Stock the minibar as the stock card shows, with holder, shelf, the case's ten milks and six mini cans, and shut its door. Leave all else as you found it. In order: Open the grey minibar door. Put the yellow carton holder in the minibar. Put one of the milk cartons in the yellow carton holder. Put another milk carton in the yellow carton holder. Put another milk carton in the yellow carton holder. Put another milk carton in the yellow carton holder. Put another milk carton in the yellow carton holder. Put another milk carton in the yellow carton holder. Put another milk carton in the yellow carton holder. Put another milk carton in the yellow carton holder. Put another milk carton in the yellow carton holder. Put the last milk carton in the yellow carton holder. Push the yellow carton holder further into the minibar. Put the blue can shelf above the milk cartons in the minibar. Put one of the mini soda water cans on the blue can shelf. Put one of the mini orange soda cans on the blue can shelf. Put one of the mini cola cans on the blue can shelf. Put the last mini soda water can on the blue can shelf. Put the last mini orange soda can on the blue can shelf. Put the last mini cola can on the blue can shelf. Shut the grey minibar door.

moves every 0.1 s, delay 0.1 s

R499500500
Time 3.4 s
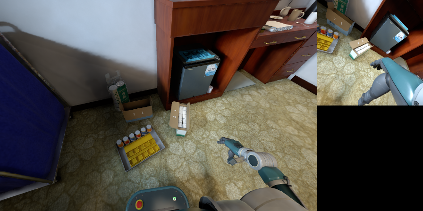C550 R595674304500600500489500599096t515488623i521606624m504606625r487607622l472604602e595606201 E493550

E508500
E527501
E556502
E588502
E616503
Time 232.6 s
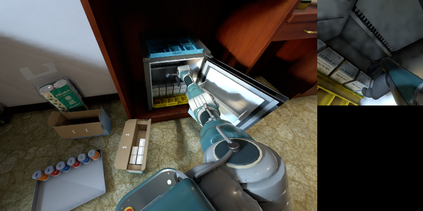C553 R538657431513599506487496599052t515513625i524580626m507581626r491540566l479539560e546600323 E468552

R492490462
R492492454
R491495443
R491496436
R492497434
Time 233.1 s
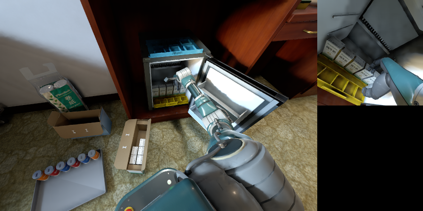C553 R534652410513599507487495599052t515513625i524580626m507581626r491540566l479539560e563612306 E468552

R490498435
R488499437498500500500m500499500e522508465
R482502440498501501500
R475506444498502501500t500501500i500499500
R467510448497502502500
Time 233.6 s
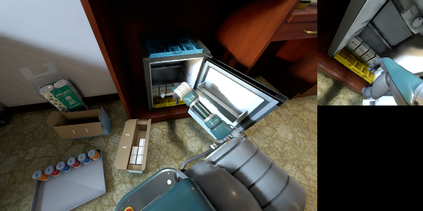C553 R527650376513599507488495599052t515513625i524580626m507580626r491540566l479539560e576619285 E468552

R460513453496503502500m500499500
R455515456496504502500
R454515457497504503500i500499500
R454515458498504503500t500501500e470518483
R453515458498504502500m500499500e469516483
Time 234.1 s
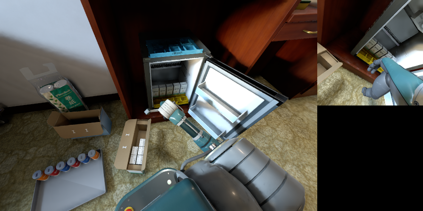C553 R505658351509600501494500600050t515514625i524579626m506579626r491540566l479539560e565630274 E468552

R453515458497504502500t500503500i500498500m500498500e466516482
R454515458497504503500t499500500i500499500e465514479
R454515458497504503500t500501500e466512478
R453515457497504502500t500501500e470508486
R454516458497504502500e478503503
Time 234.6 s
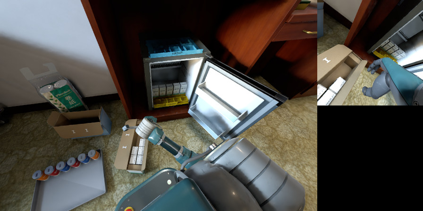C552 R480666328504600496502504600047t515515625i524578626m506577626r491540566l479539560e547638264 E468552

R456516460498504503500e478502503
R463522466498503502500e478503492
R472530474498502502500e482503490
R483540484e495501502
R493548493e501499506
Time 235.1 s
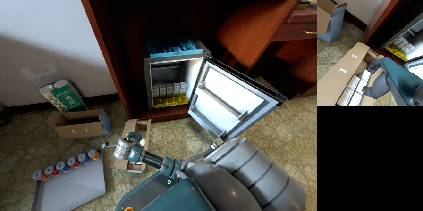C552 R458678309500600492508508599046t515516625i524578626m506577626r491540566l479539560e535640261 E468552

R499538499e502499502
R501517500e501500500
R500503500
hold
hold
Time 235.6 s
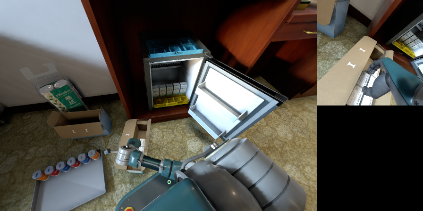C552 R456693307499600492508508599046t515516625i524578626m506577626r491540566l479539560e535640263 E468552

hold
hold
R500500501
R500501501
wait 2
R500501500
R503509499498501500500
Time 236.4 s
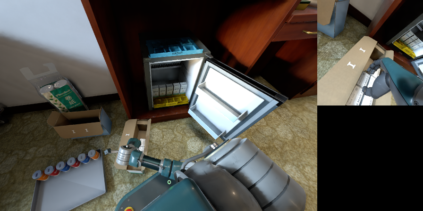C552 R456693308499600492508508599046t515516625i524578626m506577626r491540566l479539560e535640263 E468552

R505517498496502500500
R503517498497501500500
R501513499498500500500
R500507500
hold
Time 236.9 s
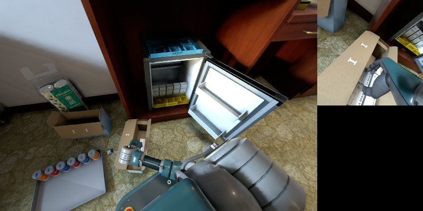C552 R457700307499599487509513599045t515516625i524577625m506577625r491540566l479539560e535640262 E468552

R501503503i500501500
R501504508500500500500m500502500
R502504511
R502504510500500500500i501503501
R501504506m500503501
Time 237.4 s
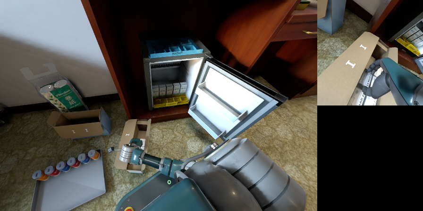C552 R457700311498599488509512599044t515517625i523575625m506575625r491540566l479539560e535639264 E468552

R501504501502500499500
R501506496512500498500m500502501
R500508494521500498500t500499500i500502500m500502501
R500505494519500498500e501501493
R500501497513500499500t500497500i500503500m500504501e500500498
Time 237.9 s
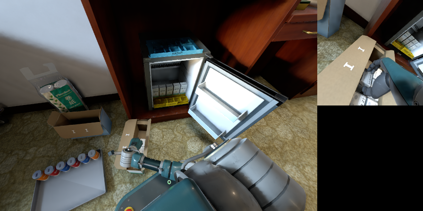C552 R458701312501600506510494599047t515517625i524578626m506578625r491540566l479539560e535640262 E468552

R500500501i500502500m500504500
R500500502t500498500m500502500
R500500503499500500500t500496500i500503500m500502500
R500501504497500500500t500496500m500501500
R500503504492500501500
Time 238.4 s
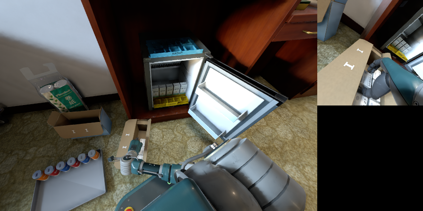C552 R458702313502599517509483598054t515512625i524581626m506582626r491540566l479539560e534640262 E468552

R501506503488500501500
R501507502486500501500
R500507502487499501500t500499500i500498500m500497500
R500504502492499501500t500500499i500496500m500494500
R500501501497500500500t500500499i500496500
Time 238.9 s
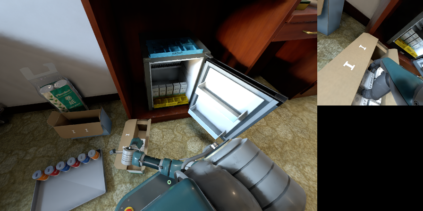C552 R458705313499600496509504599059t515509625i524583626m506583626r491540566l479539560e534639264 E468552

Rt500501500i500495500m500494500
Ri500494499
Rt501511500i499496499m500496498r499500499l500500499
Rt502526497i499491498m500490496r500500497l500500497
Rt503539491i498485497m499484494l501500497
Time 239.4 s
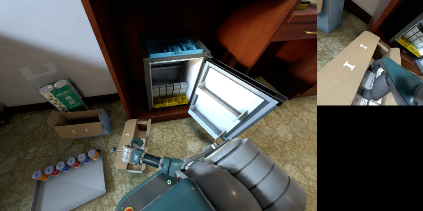C552 R458706314499600493509507599052t515508624i524575625m506575626r490540566l479539560e534639265 E468552

Rt503540490i498482496m499481494r500500497
R500499500t503541489i498479495m499478493r500500497l501501498
Rl500500498
Rt503539489i499480495m500479493r500500497l500500498
Rt502536491i499483496m499482494r500500497l500500498
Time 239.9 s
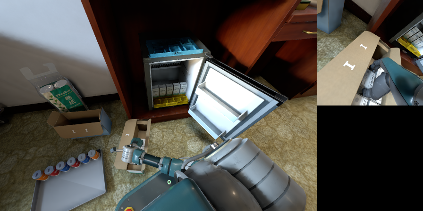C552 R458706313499600493509507599048t515512624i523575625m506575625r490540561l479540556e534639265 E468552

Rt502531494i499487498m499486496l500501498
R500497499501500500500t501527495i499489498m499488497r500501497l500501498
R500486498507500499500t501523496i499491498m500489497l500501498
R500476496513500499500t501520497i499492498m500490497l500501498
R499481497510500500500t500518498i499492499m500491498r499501499
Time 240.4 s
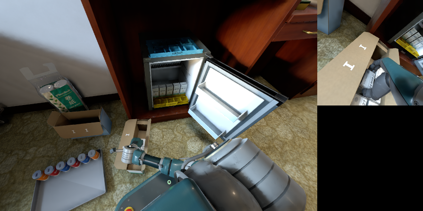C553 R458703313500600497509503600048t515512624i524575625m506575626r491541557l479541552e534639264 E468552

R500492499t501521497i499490499m500488497l500501499
Rt501528495i499486498m499485496r499502499
Rt502534493i499484497m499483495
R499496500t502533493
R499481500t502532493i499486497m500484495
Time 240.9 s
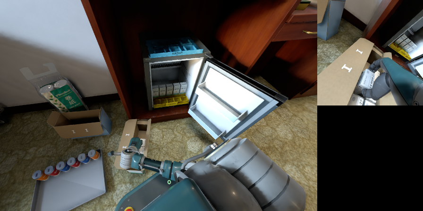C552 R458699313500600506509494599048t515511624i524575625m506575626r490542556l478542551e536640262 E468552

R500464500501500500500t502531494m500485495e504499504
R501457499501499500500e505499505
R500456499t502529494i499488497m499486495e502499504
R500456500t502527495m499487496e499500504
R500459499501499500500t501526496i499489498e497500504
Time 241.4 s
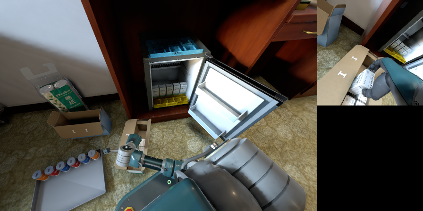C552 R458681313500600507508493599048t515511624i524574625m507575625r490543556l478542551e537639264 E468552

R503476488t501525496m499488497e501501497
R505494477t502526496e506501489
R506502472e508500485
R506502472
R506503472
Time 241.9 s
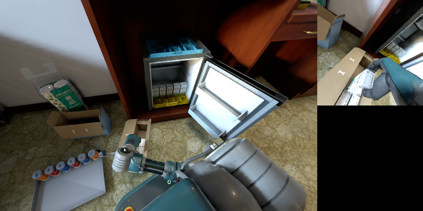C552 R460671305500600508507492599048t515511624i524575625m506575626r490543556l478542551e539639261 E468552

R505504474
R503507484
R501511494
R500508499
R500503500t501519498i499492499m500491498
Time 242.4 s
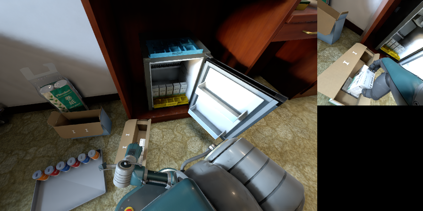C552 R462675295500600508508492599048t515511624i524575625m506575626r490543556l478542551e542639254 E468552

Rt500506500i500497500m500497500
Rt500499500i500501500m500501500
Rt500499500i500501500
Rt500498500i500502500m500502500
Rt500498500i500502500m500502500
Rt500495500i500507500m500507500r500499501l500499501
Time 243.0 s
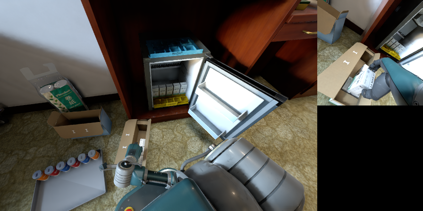C552 R462676295500600508508492599053t514509624i524577626m506578626r490543556l478542551e542639254 E468552

Ri500509500m500510499r500497503l500500503
Rt501499500m500507499r500498506l500499504
Rr500499504l501497504
Rr500500503l501498505
Rt500501500r500500502l500500503
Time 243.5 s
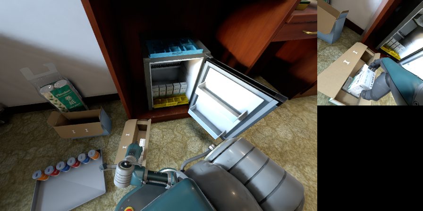C552 R462676295500600508507492599065t515506624i524586626m506586625r490540561l478540555e542639254 E468552

Rr500500502l500501503
Rr500500502l500500502
R500496500r500500502
R500480500r500500502
R500466500501498499500t500501500i500499500m500499500r500500502l501500501e495501507
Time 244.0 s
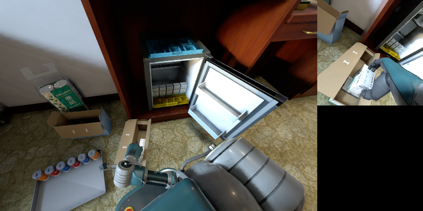C552 R462674295500600508507492599065t515507624i524587626m506586625r490540564l478539559e542639254 E468552

R499473499504484495500t500505500i499498500m500498500l501500500e506499519
R499489497507468490500t500502500i500499500e521495530
R499498496509461488500t500505500i500498500m500497500e528491535
R499499496510460489500t500511499i500495499m500494499r500500497l500500497e528488537
R499499497509460489500t500501500i500499500m500499500r500500501l500499500e527485538
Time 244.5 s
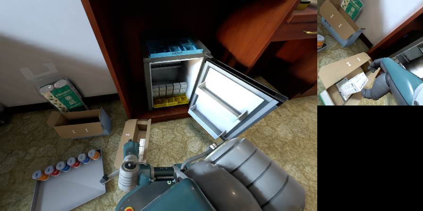C552 R462664295508598521461484590058t515511624i524585626m506584625r490540566l479539559e548637265 E468552

R500499497509460489500i500499500r500500501l500500501
R500499497509461489500
R501499497509461489500t500498500i500499500m500500501e519476541
R501498497509460489500m500499500
R501498497508463489500m500499500
